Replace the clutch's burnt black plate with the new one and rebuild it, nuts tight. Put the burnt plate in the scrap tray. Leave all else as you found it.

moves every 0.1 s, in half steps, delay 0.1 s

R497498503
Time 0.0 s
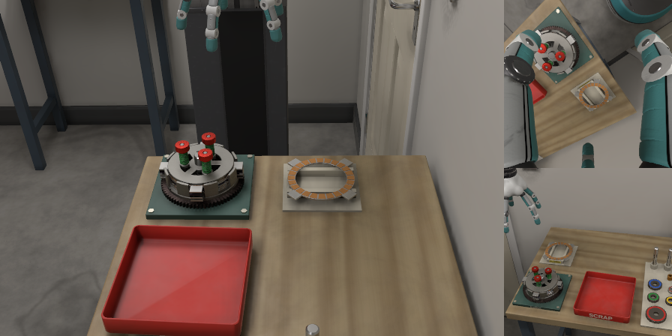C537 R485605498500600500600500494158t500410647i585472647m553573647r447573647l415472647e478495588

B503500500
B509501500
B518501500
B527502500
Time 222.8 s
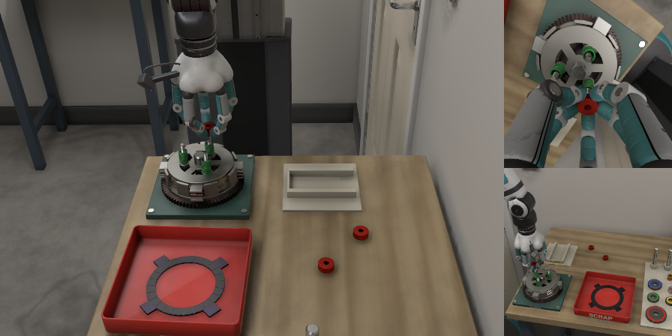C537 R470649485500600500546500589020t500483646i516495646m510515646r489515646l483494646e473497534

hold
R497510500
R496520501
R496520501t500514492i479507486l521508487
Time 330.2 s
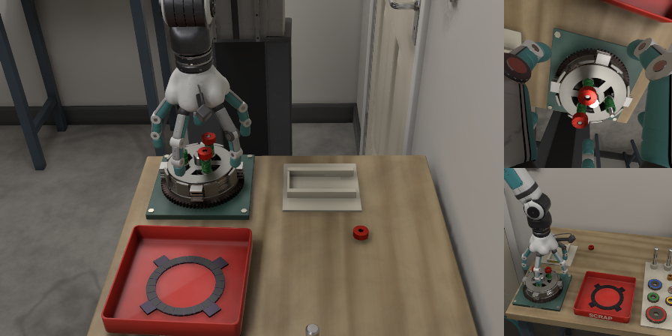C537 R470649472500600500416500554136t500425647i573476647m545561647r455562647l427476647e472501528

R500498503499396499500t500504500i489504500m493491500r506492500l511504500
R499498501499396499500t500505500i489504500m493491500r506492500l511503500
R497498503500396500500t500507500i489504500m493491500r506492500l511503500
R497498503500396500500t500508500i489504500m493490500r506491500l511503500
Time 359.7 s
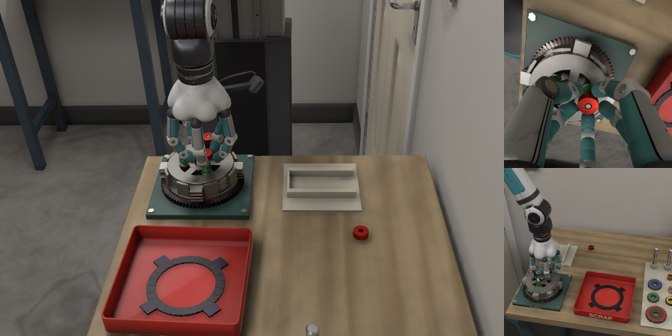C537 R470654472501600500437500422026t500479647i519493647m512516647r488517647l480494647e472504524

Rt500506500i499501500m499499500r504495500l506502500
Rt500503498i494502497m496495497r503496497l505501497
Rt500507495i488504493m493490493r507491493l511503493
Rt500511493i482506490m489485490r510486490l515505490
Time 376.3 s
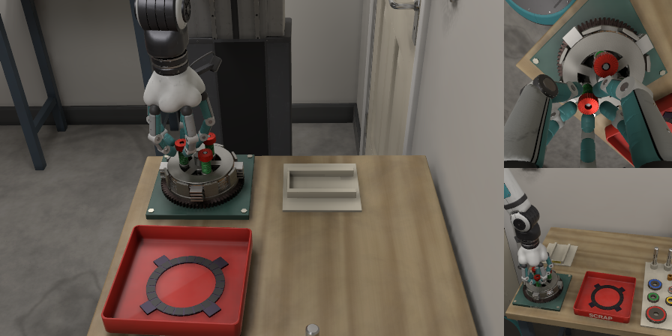C537 R459654479500600500498500400032t500476646i522493646m514519647r486519647l478493646e466502528

R499498501500396500500
R499498501500396500500
R500498503500396500500
R500498503499396499500
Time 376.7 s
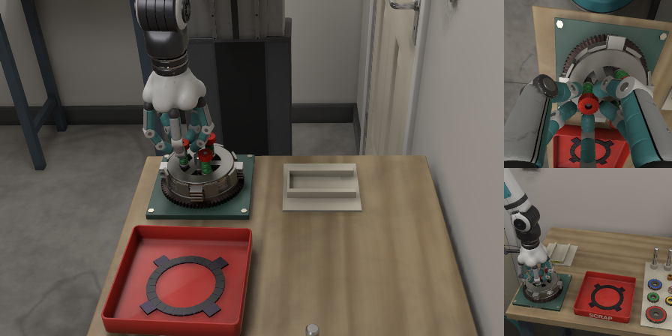C537 R459654479500600500570500429032t500476646i522493646m514519647r486519647l478493646e466502528

R499498501499396499500
R497498503500398500500
R499500501499396501500
R500500503499396501500
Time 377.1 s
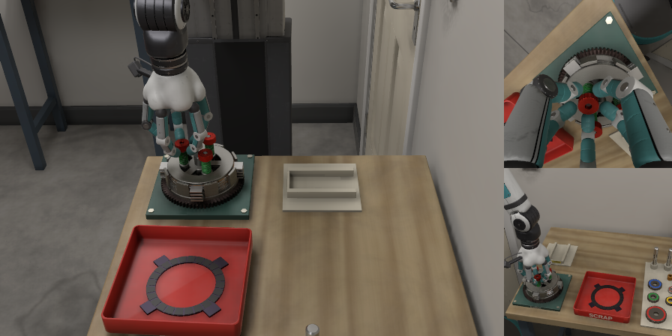C537 R459654479500600500600500510032t500476646i522493646m514519647r486519647l478493646e466502528

R500498503500396500500
R499498501500396500500
R499498501500416500500t500502500i497501500m498497500r502497500l503501500
R500498503500458500500t500504500i496501500m497495500r503496500l504501500
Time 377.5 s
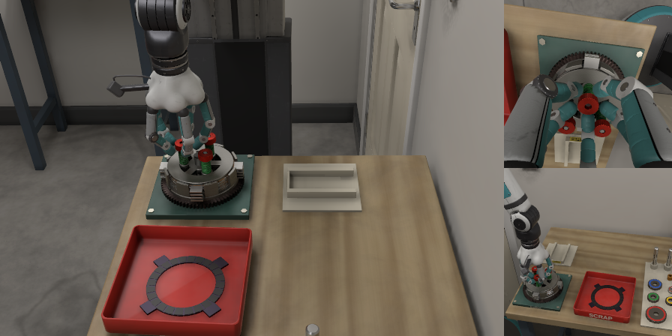C537 R459654479500600500564500577031t500476646i522493646m514519647r486519647l478493646e467502528

Ri495502500m497495500r503496500l505501500
Rt500504500i495502500m496495499r503495499l505501500
Rt500504500i499500500m499499499r503495500l501500500
Rt500501499i496501498m497496497r502497498l504501498
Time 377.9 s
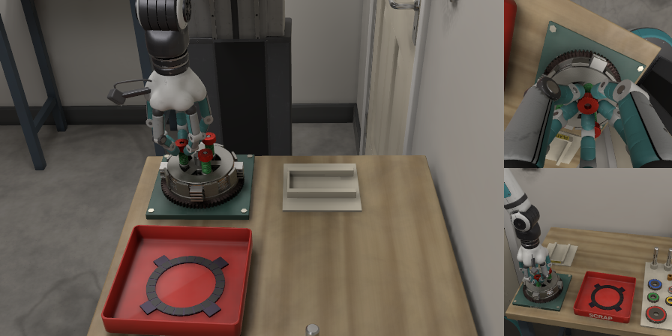C537 R459653479500600500555500583023t500481647i519494647m512516648r489515648l481494647e467502528

Rt500507496i488504493m492489493r507490493l512504493
Rt500511494i483506490m488484490r511486490l517506490
Rr510487491
R499498501500522500500t500510495m490486491
R499498501500562500500
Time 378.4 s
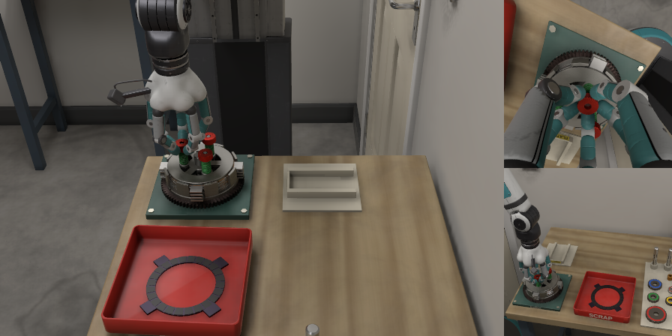C537 R459654479500600500557500582020t500481646i517494646m511514647r489514646l483495646e467502528

R497498503500592500500l516505491
R497498503500602500500i484507490m489485489r510486490l517505490
R499498501500604500500t500512493i481508488m487483487r512484488l520505488
R497498503500604500500t500514492i479508487m486481486r513482487l522506487
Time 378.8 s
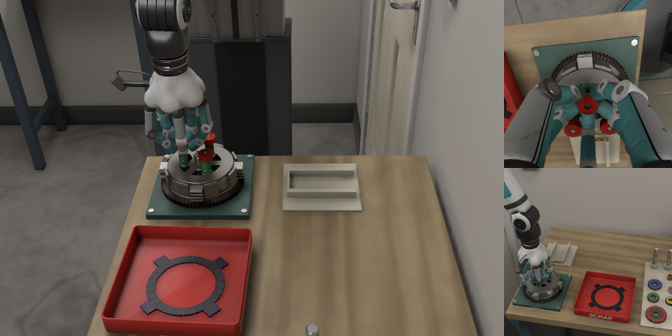C537 R459654479500600500596500527020t500482646i517494646m511514647r490514646l483495646e467502528

R497498503500604500500
R497498503500604500500r513482486
R497498503500604500500
R497498503500606500500
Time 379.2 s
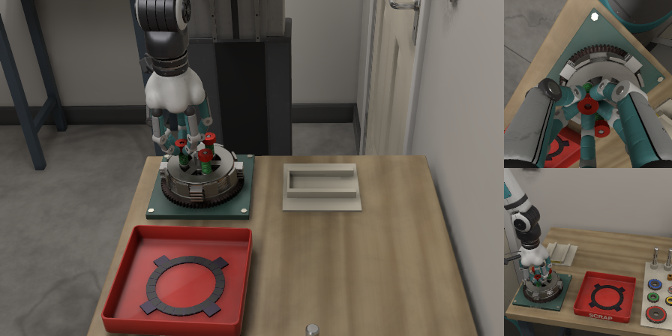C537 R459654479500600500587500450020t500482646i517494646m511514647r490514646l483494646e466502528

R497498503500606500500
R497496503500604500500
R497496503500604500500
R500498503500604500500
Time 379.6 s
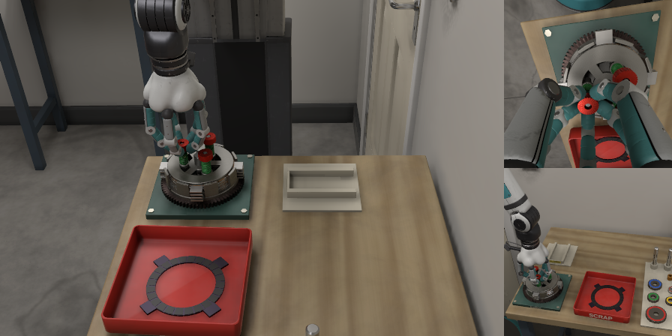C537 R459654479500600500534500406020t500482646i517494646m511514647r490514646l483494646e466502528

R500496503500604500500i479509486r513482487
R497496503500604500500
R499498501500604500500
R500496503500604500500
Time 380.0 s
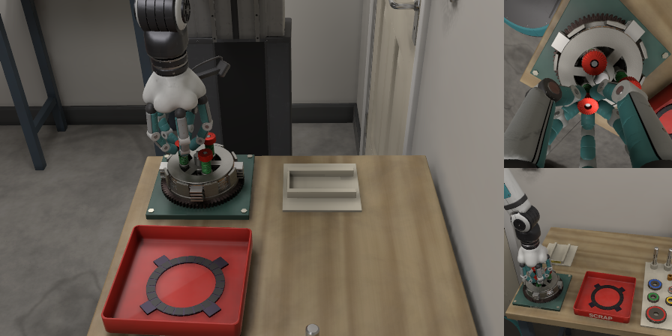C537 R459654479500600500457500410020t500482646i517494646m511514647r490514646l483494646e466502528

R499496501500604500500
R499496501500604500500
R499496501500604500500
R499496501500604500500
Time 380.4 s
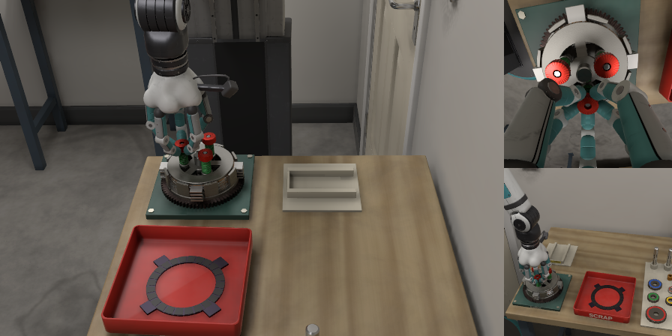C537 R459654479500600500403500477020t500482646i517494646m511514647r490514646l483494646e466502528

R499496501500604500500
R499496501500604500500
R499496501500604500500
R499496501500604500500
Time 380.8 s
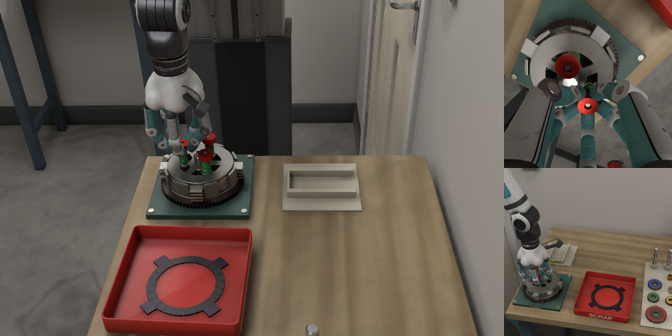C537 R459654479500600500415500553020t500482646i517494646m511514647r490514646l483494646e466502528

R499496501499604501500
R499496501499594501500t500510495i485507491m491486491r510487491l516505491
R499496501500556500500t500503499i495502498m497496498r503496498l505502498
Rt500499500i501500500m500501500r500501500l499500500
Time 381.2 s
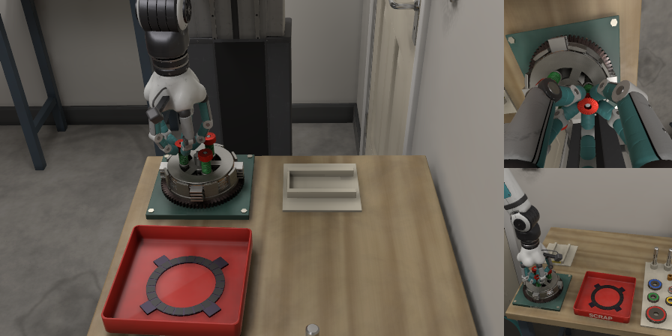C537 R459654479500600500466500594020t500482646i517494646m511514647r489514646l483494646e467502528

R499498501
R499500501500488500500t500499499i501500499m500500499r500500499l500499499
R499500501500450500500m500500499r500500499l500499499
R499500501499414499500t500497499i502499499m502501499r499501499l498499499
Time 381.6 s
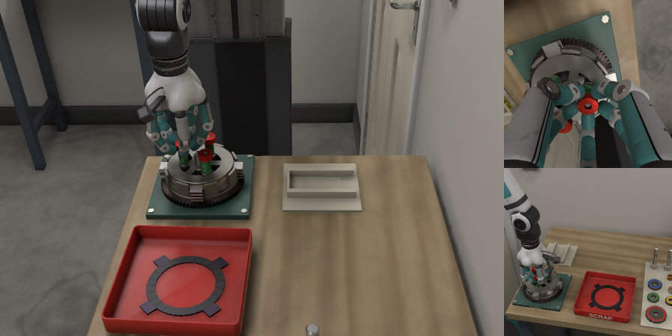C537 R459654479500600500466500594024t500480646i519494646m512516647r488516647l481494647e467502528

R498498504499398499500t500498500i502499500
R498498504500396500500m502501500r499501500l498500500
R499498501500396500500t500500501r499501500
R499500501500396500500t500500501i501500501m501502501r499502501l498500501
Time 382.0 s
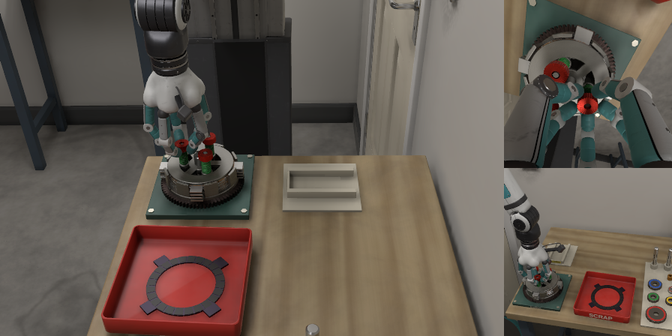C537 R459654479500600500410500544028t500478645i521493646m513517646r487517646l479493646e466502528

R500498503500396500500m500502500
R500498503500396500500t500499500i501500500r500501500
R499498501500396500500t500499500i501500500
R497498503500396500500
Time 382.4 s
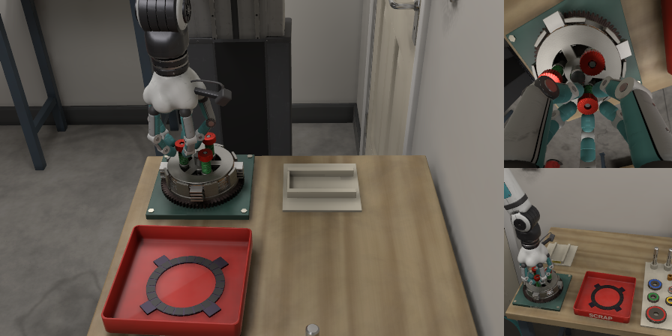C537 R459654479500600500406500467030t500477646i521493646m513519647r486519647l478493647e467502528

R498498504500396500500
R500500503500396500500
R499500501500396500500
R499498501500396500500
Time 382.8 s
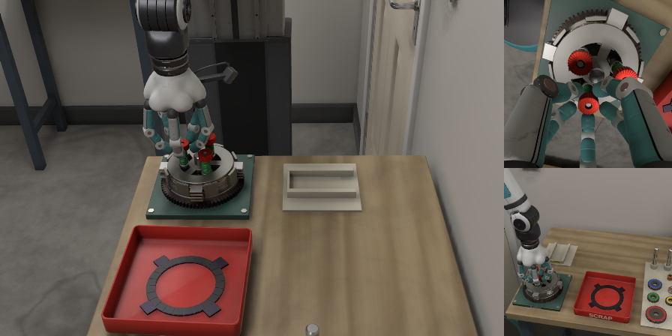C537 R459654479500600500449500414030t500477646i522493646m513519646r487519646l478493647e467502528

R499498501500396500500
R500498503500396500500
R500498503500396500500
R499498501500396500500
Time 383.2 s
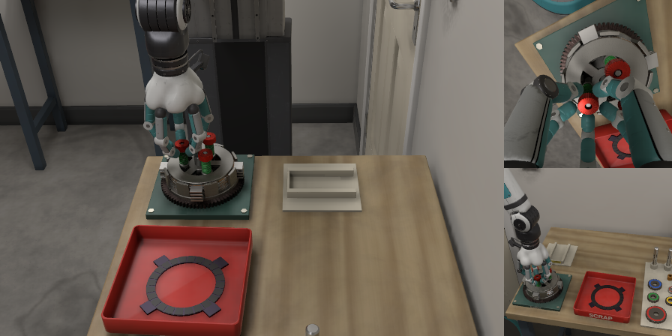C537 R459654479500600500535500406030t500477646i522493646m513519646r487519646l478493647e467502528

R499498501500396500500
R499498501500396500500
R500498503500396500500
R500498503500398500500
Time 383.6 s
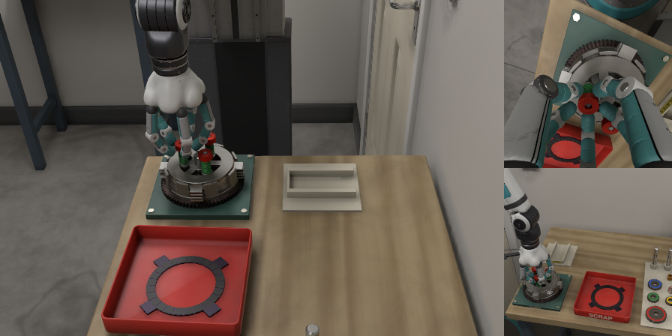C537 R459654479500600500587500451030t500477646i522493646m513519646r487519646l478493647e466502528

R499500501500396500500
R499500501500396500500
R497498503500396500500
R500498503500396500500
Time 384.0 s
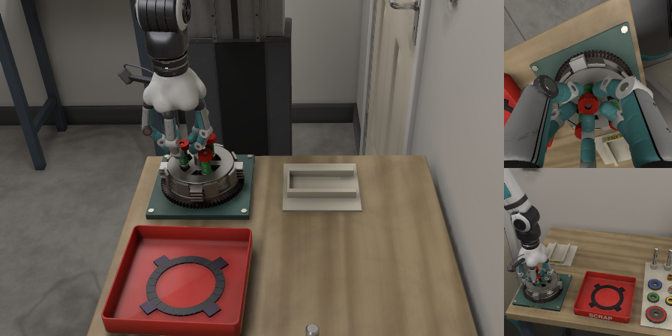C537 R459654479500600500596500528030t500477646i522493646m513519646r487519646l478493647e466502528

R500498503500400500500i499500500m500499500r500499500l502500500
R499498501500432500500t500504500i496501500m498496500r502497500l505501500
Rr503496500
Rt500504500i495502500m497496500r503496500l506502499
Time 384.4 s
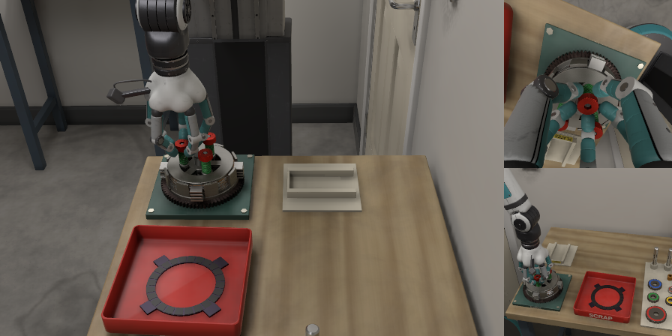C537 R459654479500600500556500583027t500479646i520493647m513518647r487517647l480493647e467502528

Rt500504500i495502500m497496500r503496500l503501499
Rt500501500i498501499m499498499r502498499
Rt500506496i490503494m493491494r507491494l511504494
Rt500511494i484505490m490486490r510486490l518506490
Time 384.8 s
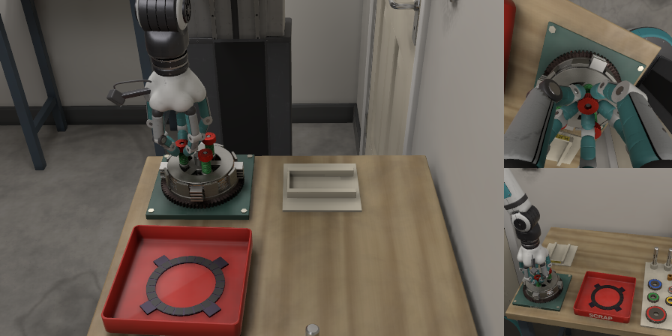C537 R459654479500600500556500583022t500481647i518494647m511515647r489516647l482494647e467502528

Rl517506490
R499498501499502499500t500510495
R499498501499536499500l516505491
R497498503500578500500
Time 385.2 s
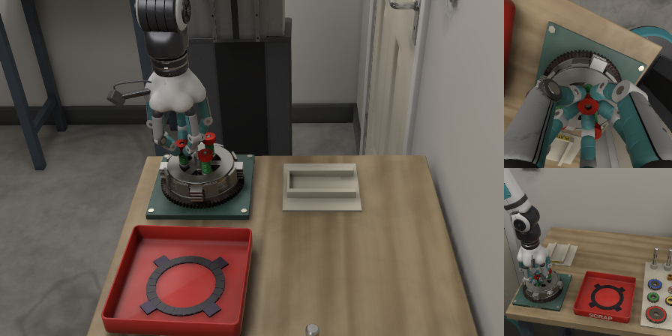C537 R459654479500600500565500576021t500482646i517494646m511515646r490515646l483495646e466502528

R499498501500598500500r509486491
R499498501500602500500t500511494i483506490m489486490r510484489l519505489
R499498501500604500500t500513492i480507487m487484487r511482487l521506487
R499498501500604500500t500514492m486483487r512481487l522506487
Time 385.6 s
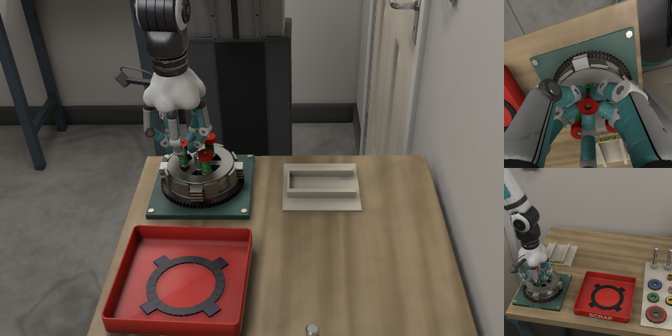C537 R459654479500600500598500519020t500482646i517494646m511515646r490515646l483495646e466502528

R499496501500604500500
R499496501500604500500r512482487
R499496501500604500500
R499496501500606500500
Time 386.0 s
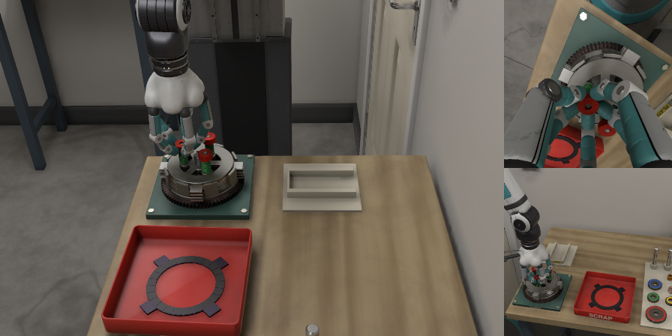C537 R459654479500600500583500444020t500482646i517494646m511515646r490515646l483495646e466502528

R499496501500606500500
R499496501500604500500
R499496501500604500500
R499496501499604499500
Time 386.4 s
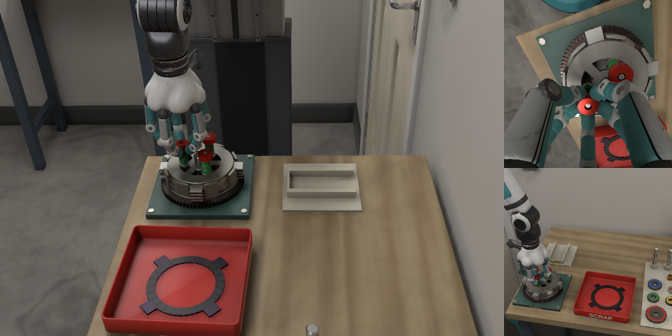C537 R459654479500600500517500401020t500482646i517494646m511514646r490515646l483494646e467502527

R499496501499604499500
R499496501500604500500
R499496501500604500500
R499496501500604500500
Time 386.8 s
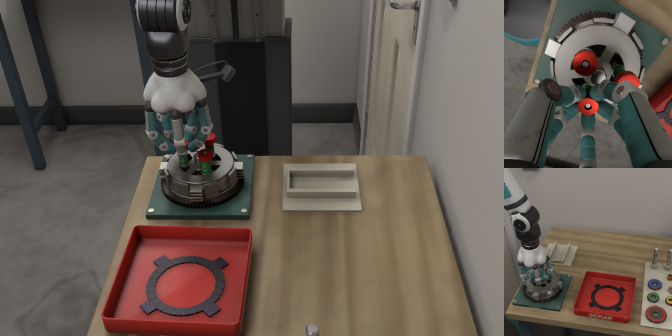C537 R459654479500600500442500419020t500482646i517494646m511514646r490515646l483494647e466502527

R499496501500604500500
R499496501500604500500
R499496501500604500500
R497496503500604500500
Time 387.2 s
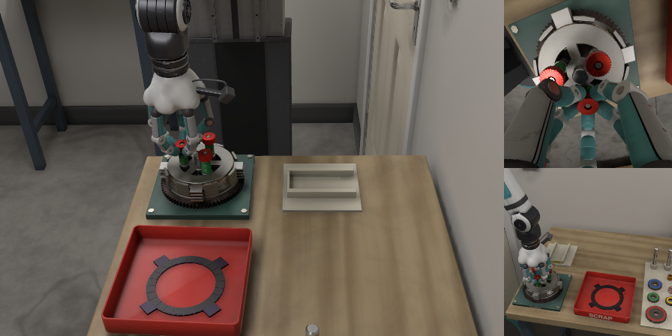C537 R459654479500600501400500495020t500482646i517494646m511514646r490515646l483494647e466502527

R497496503499604501500
R499496501499604501500
R499496501500604500500
R499496501500604500500
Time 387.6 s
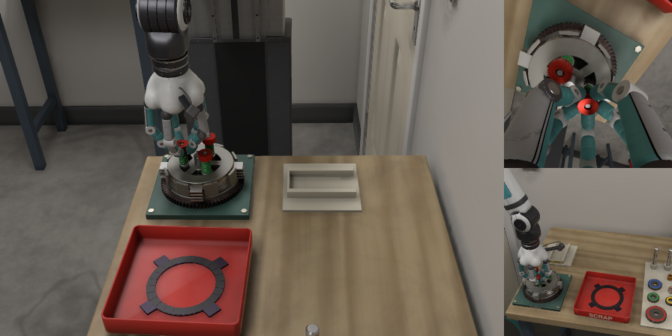C537 R459654479500600500426500567020t500482646i517494646m511514646r489514646l483494647e466502527

R499496501500604500500
R497496503499580501500t500507496i489504494m493491494r506490494l512503493
R497496503499538501500t500499500i499500500m500499500r500499500l501500500
Ri501500500m501500500r500501500l499500500
